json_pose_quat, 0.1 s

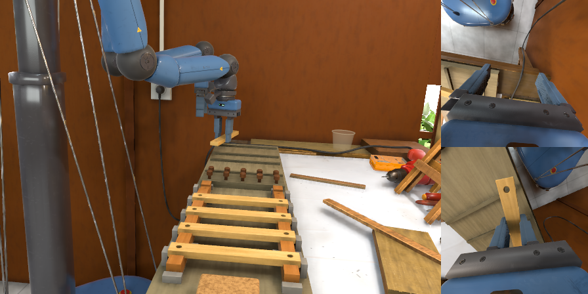R 412 43 94, 0 0 -100, -88 47 0, 25. L 364 305 137, 0 -1 -100, 21 98 -1, 94. Base. Camera 241 -1128 349, 13 96 -24, 99 -13 4
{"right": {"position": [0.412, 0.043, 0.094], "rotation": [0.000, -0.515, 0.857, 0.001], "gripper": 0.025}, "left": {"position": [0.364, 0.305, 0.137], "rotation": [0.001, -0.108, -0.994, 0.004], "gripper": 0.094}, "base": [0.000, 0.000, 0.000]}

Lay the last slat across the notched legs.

{"right": {"position": [0.408, -0.014, 0.094], "rotation": [0.000, -0.421, 0.907, 0.001], "gripper": 0.000}}
